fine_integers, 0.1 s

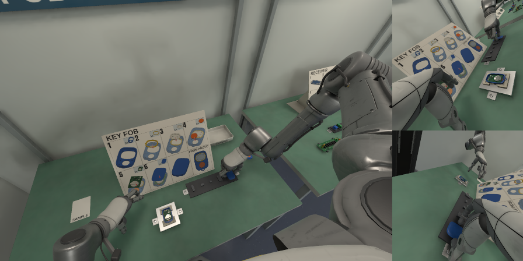R 442 -321 814, 0 0 -100, -1 100 0, 22, tips 15 24 122, 17 78 124, 7 47 80, -11 43 71. L 408 118 865, 17 -12 -98, -81 56 -20, 104, tips 9 10 133, 26 -113 135, 6 -113 135, -10 -43 72. Base. Camera 130 -29 1524, 65 -25 -72, -36 -93 0
44187,-32068,81435,106,-31413,-9,2234,1526,2374,12233,1696,7760,12390,651,4695,7991,-1056,4331,7107,40801,11770,86456,-14099,26875,-2792,10370,874,1017,13300,2601,-11260,13481,648,-11281,13520,-1047,-4321,7157,0,0,0

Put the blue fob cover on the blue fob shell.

44187,-32090,81433,104,-31419,-12,1853,1576,2724,12233,1746,7360,12390,653,4696,8001,-1057,4364,7028,40819,11764,86470,-14097,26874,-2793,10370,877,986,13311,2614,-11245,13478,653,-11283,13516,-1045,-4321,7149,3,-1,-3
